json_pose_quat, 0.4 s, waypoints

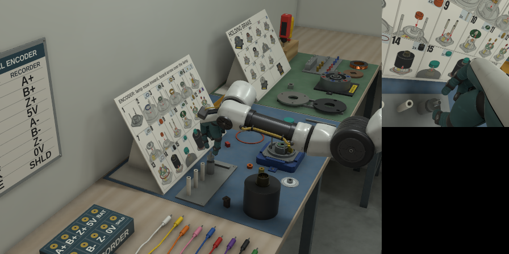R 653 -270 94, 0 0 -100, 85 -52 0, 14, tips 15 26 125, 15 67 125, 6 43 74, -10 40 66, -22 39 60. Base. Camera 150 844 797, 40 -79 -46, -89 -46 0
{"arm": {"position": [0.653, -0.270, 0.094], "rotation": [0.002, -0.872, -0.489, 0.000], "gripper": 0.014, "thumb": [0.015, 0.026, 0.125], "index": [0.015, 0.067, 0.125], "middle": [0.006, 0.043, 0.074], "ring": [-0.010, 0.040, 0.066], "little": [-0.022, 0.039, 0.060]}, "base": [0.000, 0.000, 0.000]}

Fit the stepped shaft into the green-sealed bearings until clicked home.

{"arm": {"position": [0.653, -0.271, 0.078], "thumb": [0.015, 0.026, 0.124], "index": [0.015, 0.066, 0.125], "little": [-0.021, 0.039, 0.060]}}
